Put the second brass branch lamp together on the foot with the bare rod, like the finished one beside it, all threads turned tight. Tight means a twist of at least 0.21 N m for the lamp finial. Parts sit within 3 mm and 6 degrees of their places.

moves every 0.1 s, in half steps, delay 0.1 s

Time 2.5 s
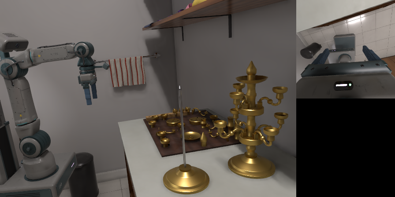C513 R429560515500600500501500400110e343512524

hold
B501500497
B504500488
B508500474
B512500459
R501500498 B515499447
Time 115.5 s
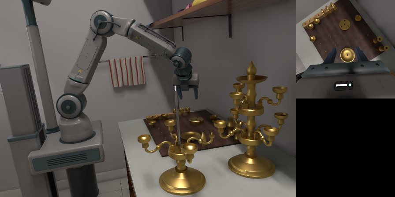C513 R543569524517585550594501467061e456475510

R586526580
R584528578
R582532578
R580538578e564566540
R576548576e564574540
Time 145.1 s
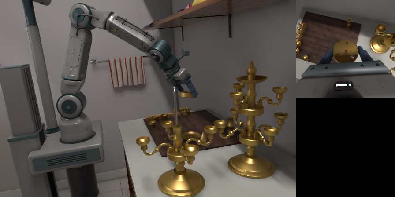C513 R538557497549584524546499411079e437467508

R476444412500540494500
R474444408500540492500
R472440404500540490500
R470436400502538490500
R470434398502532490500
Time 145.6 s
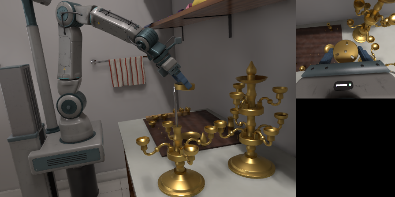C513 R532543474559580505512497401079e424464506

R468436398502528492500
R468438398502524492500
R467440398502522492500
R467446396500518492500
R467456398500516494500
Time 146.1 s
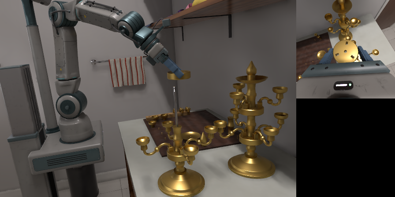C513 R523527445565576492488499401079e417463503

R470476408500512496500
R474494424500508496500
R484502456
hold
R500496500
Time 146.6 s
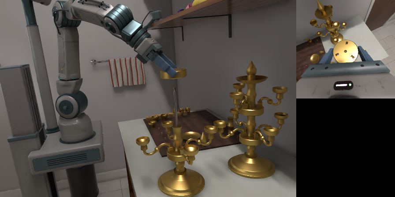C513 R518524430566574488482500402079e421464501

R500498502
R500502500
R500518502
R500536504500496500500
R500536504
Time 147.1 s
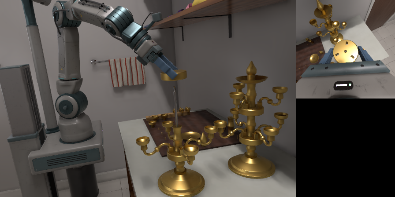C513 R518528430566574488483500402079e423464501

R498524502
R498514500
R498520500
R500524500
R500536500
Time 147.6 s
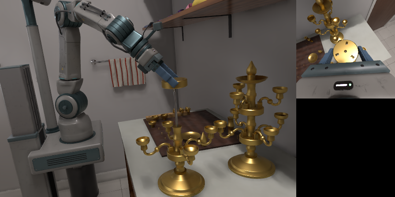C513 R518532430568573488483500401079e424464500

R500538500
R500532500502500504500
hold
hold
hold
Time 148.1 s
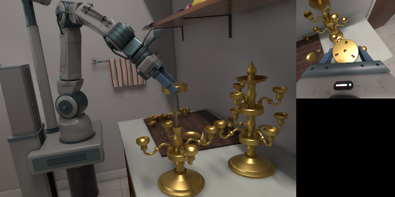C513 R518537430566574488483500401078e425464500

hold
hold
R500494500
R500496500
hold
R500500500
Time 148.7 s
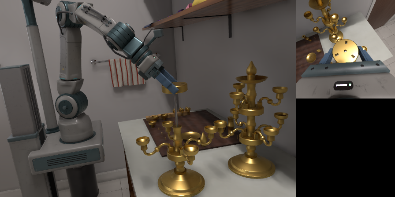C513 R518537430566574488483500401078e425464500

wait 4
R500498502
hold
hold
R500498500
hold
hold
R502500500
hold
R500500502
hold
R500502500
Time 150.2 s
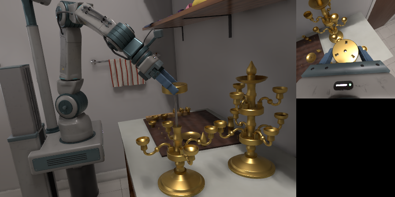C513 R518537430566574488483500401078e425464500

R500504500
R500506500
hold
hold
R500500500
R500496500
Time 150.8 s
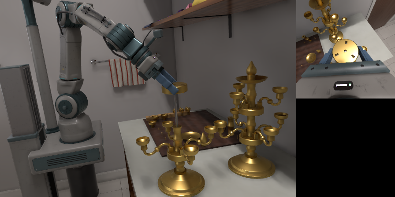C513 R518537430567574488483500401078e425464500

R498496500
hold
hold
R500498498
R502498498
R502498500
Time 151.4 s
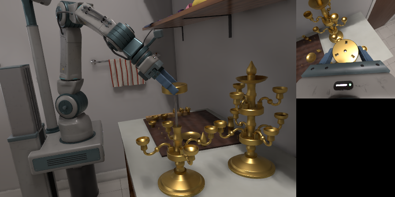C513 R518538430566574489483500401078e425464500

R502496502
R500496504
R500498502
R498498500
hold
R500498498
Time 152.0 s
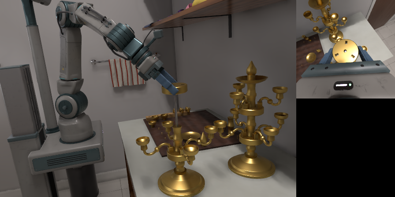C513 R518538430566574489483500401078e425464500

hold
R502498500
R502498502
hold
R500498502
R500500500
R500502500
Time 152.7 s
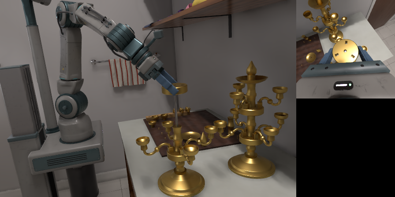C513 R518538430566574488483500401078e426464500

R500502500
hold
hold
R500528500
R502560500
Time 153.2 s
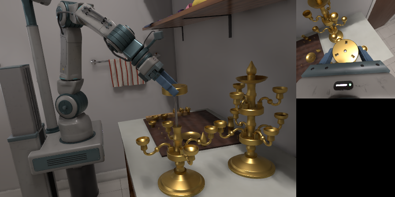C513 R518539430566574488483500401078e426464500

R502588500e546512490
R502592500e552514486
R500588500
R500576500
R498552500
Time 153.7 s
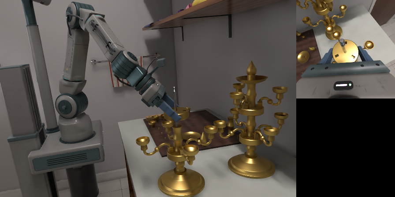C513 R518560430566574488483500401078e436467497

R500532502
R498512500
hold
hold
hold
R500504500500500500520
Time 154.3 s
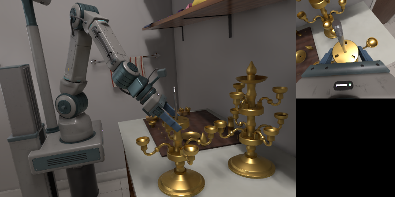C513 R518566430566574488483500401078e440469494

hold
hold
hold
R488488504
R468466506500498502500
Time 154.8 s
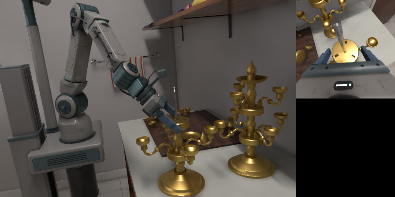C513 R518567430566574488483500401098e441469494

R452444522500494502500
R444436546498490504500
R458452576496488508500
R483476598494486510500
R507500614494482510500
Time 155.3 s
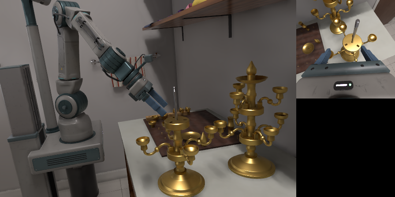C513 R507555441564576491490497401098e422464501

R519514616494480510500
R523520616494478512500
R525522616494474514500
R527524616492468514500
R527526614492464514500
